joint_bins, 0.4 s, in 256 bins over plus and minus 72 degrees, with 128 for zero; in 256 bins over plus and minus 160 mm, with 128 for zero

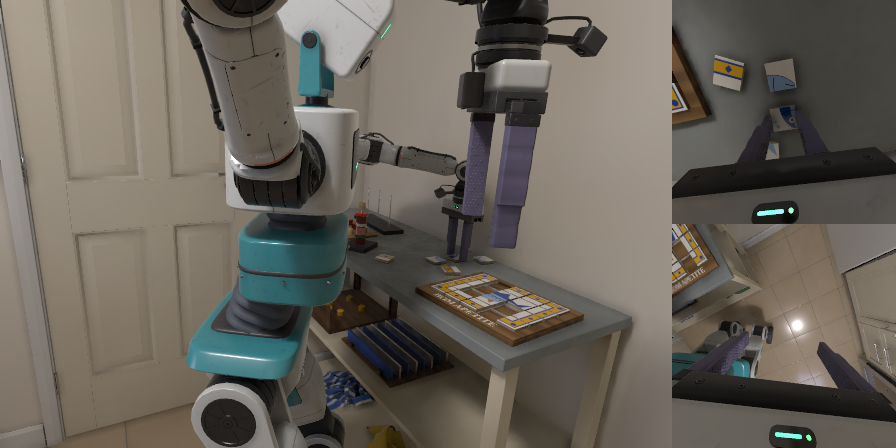R joints -1 126 30 117 -46 95 -141, 312 -311 318, 0 0 -100, 0 -100 0, 128. L joints 74 71 -82 87 85 -82 -132, 454 467 19, 0 0 -100, -53 85 0, 44. Torso joints 365. Base. Camera 177 -799 433, -8 96 -26, 100 9 4

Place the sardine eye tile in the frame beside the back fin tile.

128 128 128 128 128 128 128 255 130 128 129 129 128 125 130 76 128 128 128 128
